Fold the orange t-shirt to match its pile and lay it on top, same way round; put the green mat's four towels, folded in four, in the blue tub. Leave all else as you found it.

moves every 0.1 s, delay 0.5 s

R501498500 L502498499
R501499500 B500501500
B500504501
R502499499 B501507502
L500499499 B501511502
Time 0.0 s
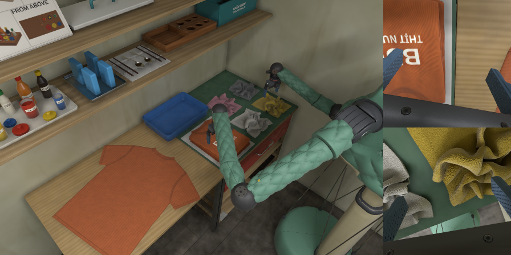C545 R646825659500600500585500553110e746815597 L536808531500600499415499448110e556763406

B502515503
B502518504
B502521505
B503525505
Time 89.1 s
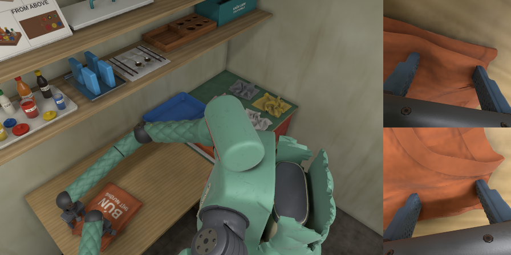C545 R347860428500600500446501416072e440766505 L387860403500600500445500416070e415778283

R502503500499500500503
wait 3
R502502501500500500500
R502503501500500500493 L502502500500500500495
hold
hold
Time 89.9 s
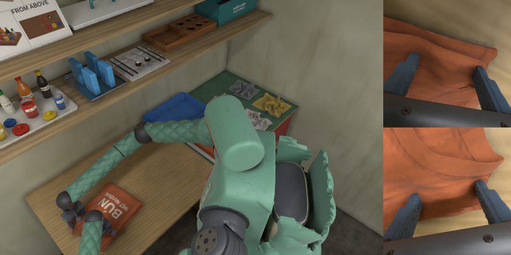C545 R347860428501600500446500416072e440766505 L387860403500600500445500416070e415778283

hold
R502502500500500500494 L501502500500500500494
L502503501
R502503501500500500493 L502502501500500500493
R503503502 L502502502
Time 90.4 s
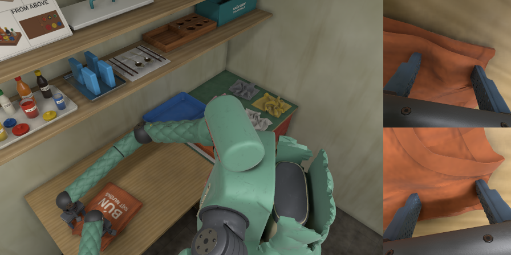C545 R347860428501600501446501416066e440766505 L387860403500600500445500416066e415778283

R503503502499500500493 L502502502500500500493
R503503502 L503502502
R503503502500500500493 L503503501499500500493
R503503503 L503502502
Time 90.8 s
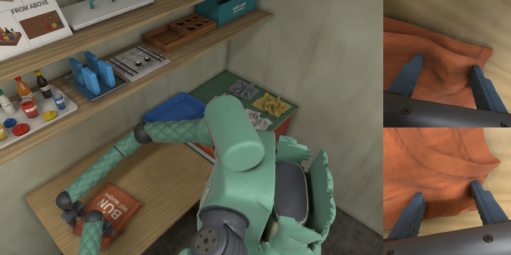C545 R347860428501600501446501416054e440766505 L387860403500600500445500416054e415778283

R503503503500500500493 L503503502500500500493
hold
R503503503500500500493 L503502501500500500493
R504503503 L503502502
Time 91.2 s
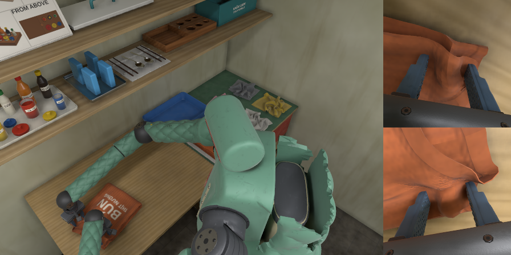C545 R347860429501600500446501416048e440766505 L387860403500600500445500416048e415778283

R504504503500501500492 L503503502500500500492
R503503503 L503503502
R503503504500500500492 L503503502500500500492
L503502502
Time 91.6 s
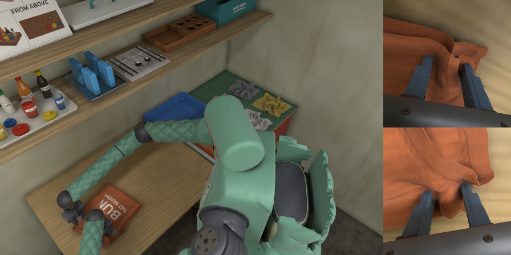C545 R348860429501600500446501416031e441766506 L387860404500600500445500416032e414778284

R503503503500500500492 L504503503499500499490
R503503503
R503504503500500500492 L504503503500500500493
R503503503
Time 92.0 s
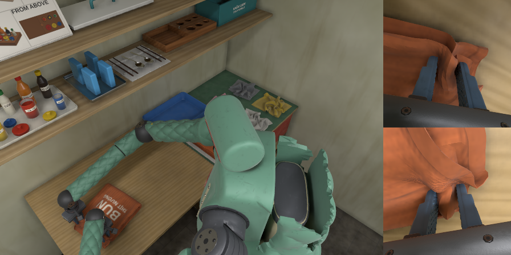C545 R348860430500600500445500416025e441766507 L388859404500600500446500416026e415779284

R503503503501500500494 L504503503500500499494
R503503503501500500494 L504502503500500499494
R503503503501500500494 L504502503500500499495
R503503504
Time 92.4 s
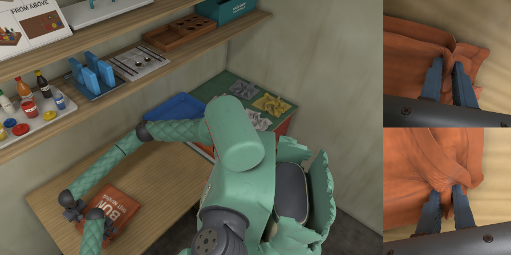C545 R349860431500600500446500416013e442766508 L388859405500600500446500416011e414779285

L503503502
hold
L503502502
hold
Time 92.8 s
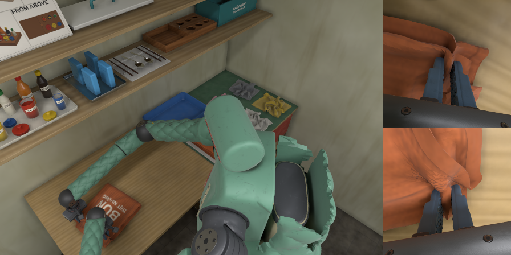C545 R349860431500600500446500416012e442766508 L388859406500600500446500416011e414779285

hold
hold
hold
hold
hold
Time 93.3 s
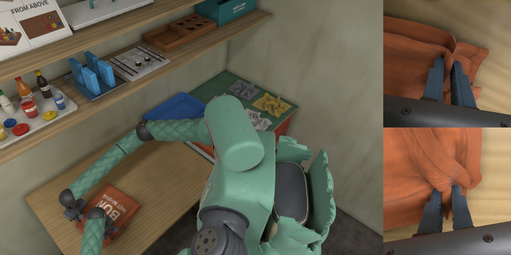C545 R349860431500600500446500416012e442766509 L389859406500600500446500416011e414779285

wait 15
R504499504499500500500 L504500502
R505495506 L505496504499501500500
R506487509498500501500 L507488508498501501500
R508479510497500502500 L508480511497500502500
R511471513496500503500 L511472512496500502500
R513467514496500503500 L513467513496500502500
R513464514496500503500 L513464514495500503500
R513463514495500503500 L514463515495500503500e485488523
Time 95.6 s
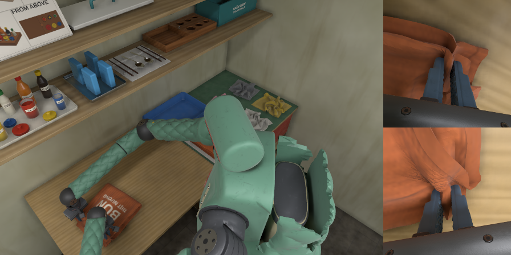C545 R350858433500600499446499416012e444765512 L390858407500600499445499416010e413779287

R513463514494501503500 L514463513495500503500
R515462514494502503500e515487525 L513462513495501503500
R517460514495503503500 L514461510494504503500
R520458516495506503500 L515458507494506504500
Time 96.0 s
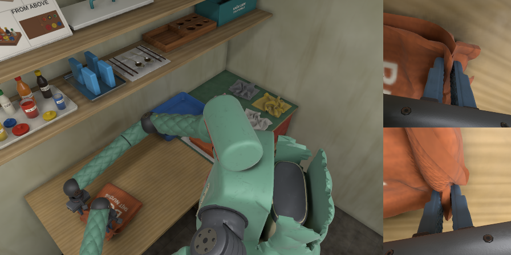C545 R354848438496600495446494416012e449762522 L393848411497600495445494416010e411777290

R522459516495508503500 L514458505495508504500e483474518
R523458516495510504500 L513459503495510504500e477457518
R520465513495510503500 L510465502495510503500e476450516
R516474510496508502500 L508474500496508502500e481456513
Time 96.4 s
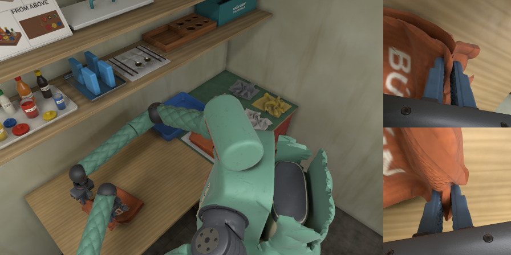C545 R360830444491599486445483418012e459754538 L399830418491599487445484418010e404770301

R511483506498506502500 L505483499497506501500e487468509
R507489503499504502500 L502489498499504501500e492478506
R503495500 L502494498e497491504
Le499497503
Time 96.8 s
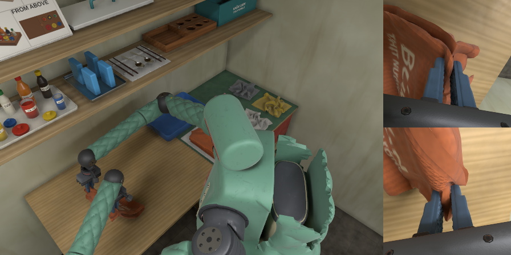C545 R370813452483597481437474427012e471748550 L405813421483597481436474427010e395754307

hold
hold
L501499499499500500500
hold
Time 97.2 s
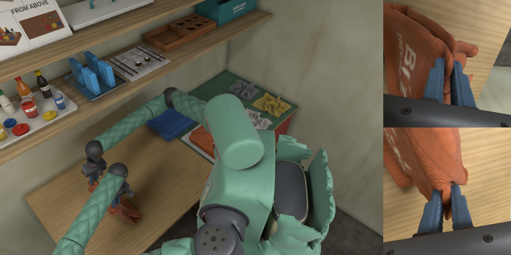C545 R374807454479596479432470433012e475747554 L406807421479596479432471433010e392744309

R501498498
R501498497500501500500
hold
R500499498
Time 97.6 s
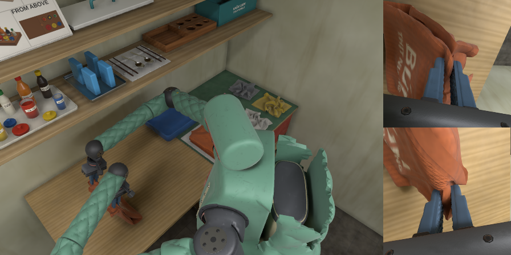C545 R374807454479596479432471433012e476747554 L407807421479596479432471433010e391743310

hold
hold
hold
hold
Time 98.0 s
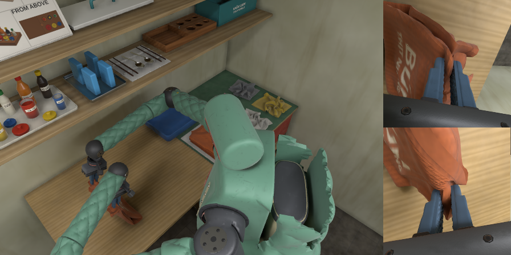C545 R374807454479596479432471433012e475747554 L406807421479595479432470433010e391743310

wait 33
R502494499499501501500 L501495499500501501500
R504489500499502501500 L501490498500503501500
R507486503498504502500 L503487498499504502500e496487502
R510484505498506502500 L504485499498505502500e493478505
R514480508497508503500 L505481500497508503500e491469510
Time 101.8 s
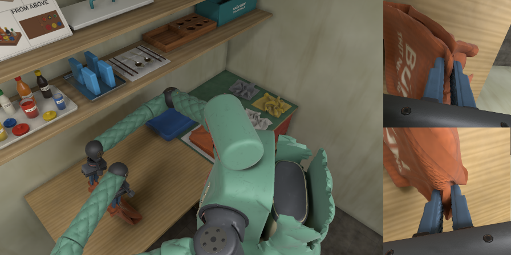C545 R373807454479596479432471433012e475747554 L406807421479595479432470433010e391743310

R517478509497509503500 L505479499497510503500e493471508
R519478510497510504500 L505477499497511504500e495476507
R519477509497512504500 L504477499497511504500e494469507
R519479508498512504500 L503478498497512504500e494460509
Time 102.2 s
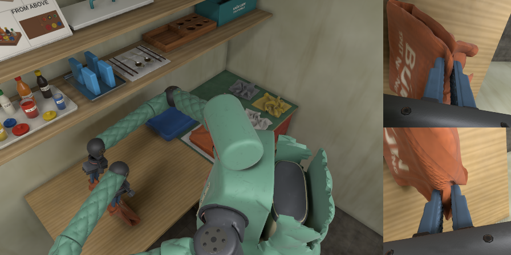C545 R375803455476595478430468437012e477746555 L407803420476595479429468437010e391740310

R520479509498513504500 L502479498498513504500e496463506
R520480508498513504500 L502481498498513504500
R520480507498514504500 L501481498498513504500
R520483506498514504500 L500483498498513504500
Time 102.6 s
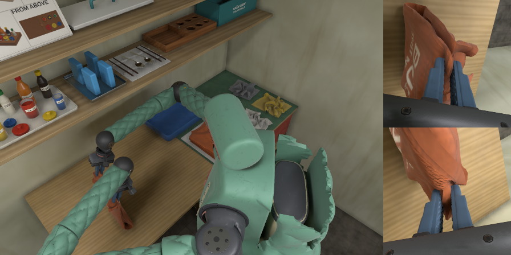C545 R383793460467592478422461451012e489743563 L409793421467592479422461451010e387724314

R520484506498514504500 L499484498499514504500
R520486505499515504500 L498485498499515504500
R520488503500514504500 L497488498499515504500
R517491501500512503500 L497491498500512503500
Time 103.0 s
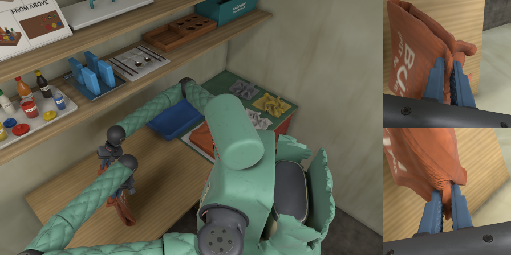C545 R391786464459589483418455465011e496740567 L409786420459590483417456466009e386713316

R513493501500511502500 L497493499500510503500e501490494
R509495500500508501500 L498496499500507502500
R506497500500505501500 L499497499500505501500
hold
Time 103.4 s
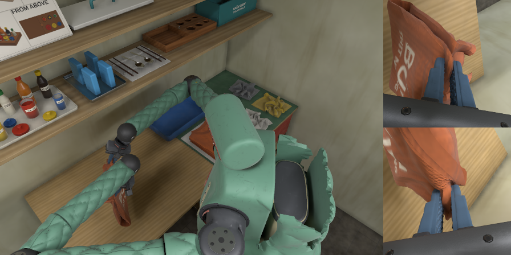C545 R400780466450586492415449486011e504739570 L408780420450586492415450487009e386704313

hold
hold
hold
hold
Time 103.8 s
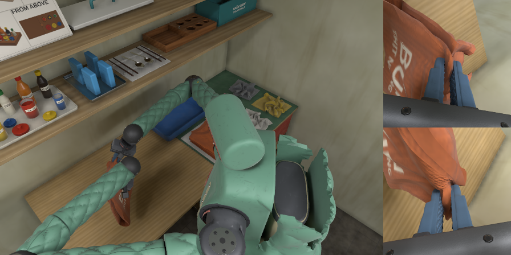C545 R404778467447585497415447495011e505739571 L407778420448585498415447495009e386701311

L502498497
hold
hold
hold
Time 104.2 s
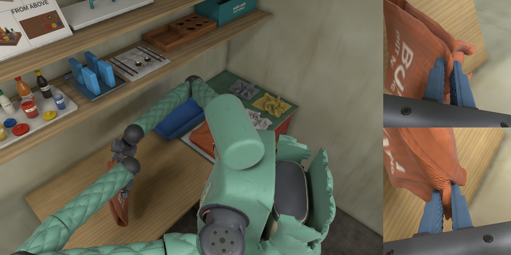C545 R404778467447585498415447496011e505740571 L406778420447585498415447496009e386701310

hold
hold
B497498495
B493493486
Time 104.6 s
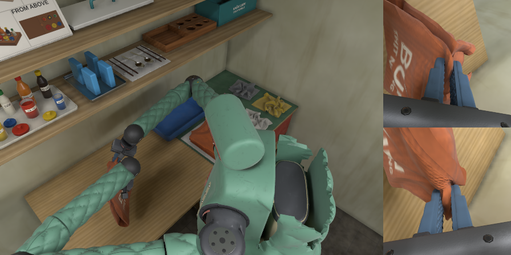C545 R404778467447585498415447496011e505740571 L407778420447585498415447496009e386701309

B487488475
B481483464
B475478454
B470474445
B465471437
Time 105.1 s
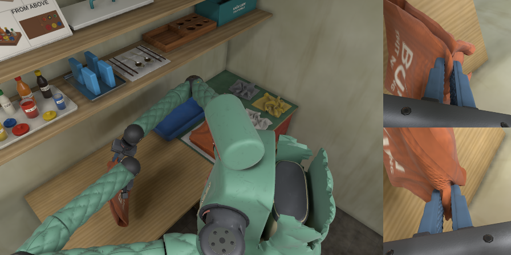C545 R405778468447585498415447497011e507740571 L407778421448585499415448497009e386701311

L501499499 B462469431
B460467426
B457465422
B456464420
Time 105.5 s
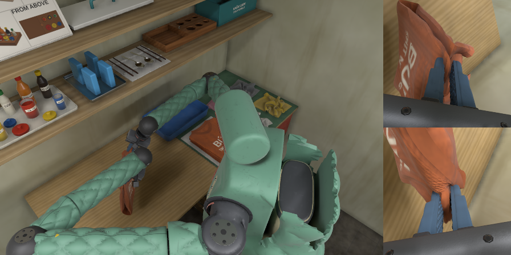C545 R428778491447585505415447507011e549739583 L424778444448585505415448507009e391701343

B456463419
B457465421
R500498498 B459466425
B461468428
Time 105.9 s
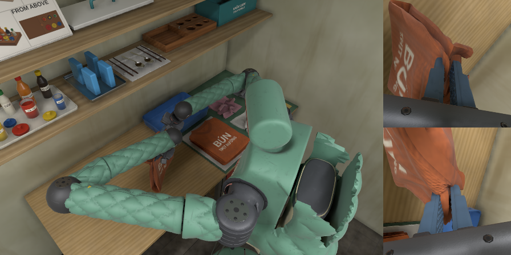C545 R467778520449585514418447523011e595739587 L454778474449585514418447523009e401701375

B464471435
B470475445
B474478452
B480482463
